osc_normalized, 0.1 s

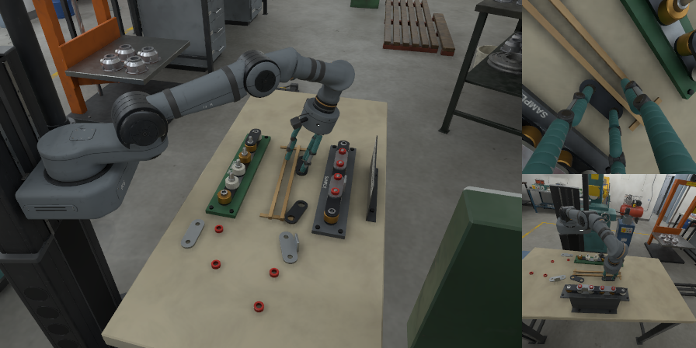R 599 254 874, -28 6 -96, -94 19 29, 57. Base. Camera 488 -710 1581, -1 78 -62, 100 0 -1

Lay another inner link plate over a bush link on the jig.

[0.021, -0.032, -0.005, -0.008, -0.009, 0.000, 0.11, 0.000, 0.000, 0.000]
